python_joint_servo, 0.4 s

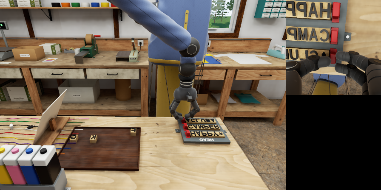R joints 105 5 -124 116 -53 -3 -87, 568 102 46, 3 4 -100, 24 -97 -3, 9, tips 0 -17 160, 15 14 161, -15 14 161. Torso joints 722. Base. Camera 1360 93 554, -87 -23 -44, -25 97 0
arm.servo_j([1.833, 0.085, -2.161, 2.029, -0.929, -0.045, -1.518])
arm.gripper.move(0.009)
arm.move_thumb(0.000, -0.017, 0.160)
arm.move_index(0.015, 0.014, 0.161)
arm.move_middle(-0.015, 0.014, 0.161)
torso.move(0.722)
base.move(0.000, 0.000, 0.000)

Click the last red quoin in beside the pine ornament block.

arm.servo_j([1.843, 0.087, -2.153, 2.035, -0.935, -0.036, -1.514])
arm.gripper.move(0.015)
arm.move_thumb(0.000, -0.019, 0.159)
arm.move_index(0.015, 0.018, 0.160)
arm.move_middle(-0.015, 0.018, 0.160)
